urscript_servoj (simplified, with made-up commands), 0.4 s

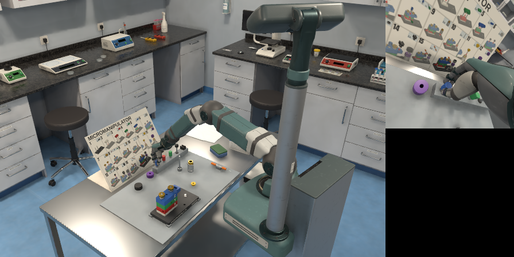R joints 2 73 63 6 9, 789 -6 72, 2 9 -100, 99 -15 1, 12, tips 15 33 125, 24 59 126, 7 61 126. Torso joints 840. Base. Camera -471 875 1125, 65 -58 -49, -67 -74 0
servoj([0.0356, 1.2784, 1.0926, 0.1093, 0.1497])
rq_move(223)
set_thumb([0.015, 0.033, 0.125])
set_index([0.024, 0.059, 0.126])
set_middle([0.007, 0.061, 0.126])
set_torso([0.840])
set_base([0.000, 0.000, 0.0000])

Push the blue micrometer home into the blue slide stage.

servoj([0.0323, 1.1906, 1.1777, 0.1119, 0.1523])
rq_move(255)
set_thumb([0.016, 0.047, 0.120])
set_index([0.023, 0.055, 0.124])
set_middle([0.006, 0.055, 0.123])
set_base([0.000, 0.000, -0.0002])
